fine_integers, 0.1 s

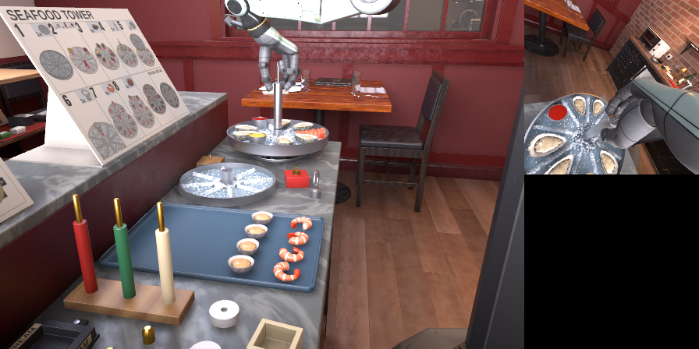R 306 -607 211, 0 0 -100, -100 0 0, 32, tips 20 31 149, 31 82 150, 8 82 150, -14 49 79. Base. Camera 959 430 404, -47 -81 -36, -86 50 0
30570,-60706,21120,22216,-22192,-2,3220,1954,3060,14873,3113,8160,14987,777,8219,14990,-1376,4861,7887,0,0,0

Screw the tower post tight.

30539,-60595,21098,24501,-19643,-2,3200,1938,3083,14872,3109,8102,14984,777,8210,14993,-1394,4842,7933,3,0,2
